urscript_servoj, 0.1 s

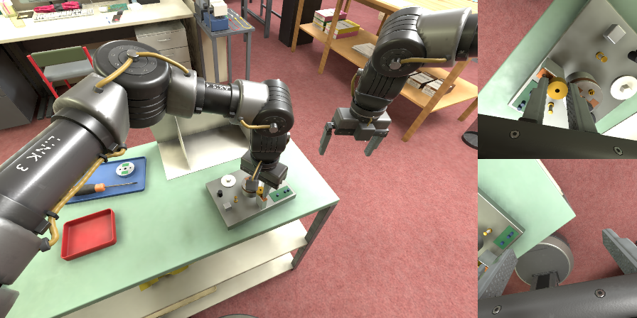R joints 114 29 -123 97 -67 18 -25, 555 -263 203, 0 0 -100, 0 -100 0, 110. L joints 94 -9 -109 79 -71 7 144, 494 -46 100, 0 0 -100, 56 83 0, 24. Torso joints 716. Base. Camera 128 2 649, 66 2 -76, 3 -100 0
servoj([1.9811, 0.5103, -2.1486, 1.6860, -1.1649, 0.3112, -0.4318]) # right
rq_move(0) # right
servoj([1.6321, -0.1542, -1.8999, 1.3861, -1.2469, 0.1179, 2.5208]) # left
rq_move(199) # left
set_torso([0.716])
set_base([0.000, 0.000, 0.0000])

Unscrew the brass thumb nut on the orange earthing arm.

servoj([1.6317, -0.1548, -1.9000, 1.3844, -1.2471, 0.1182, 2.5199]) # left
rq_move(175) # left
set_base([0.000, 0.000, 0.0005])
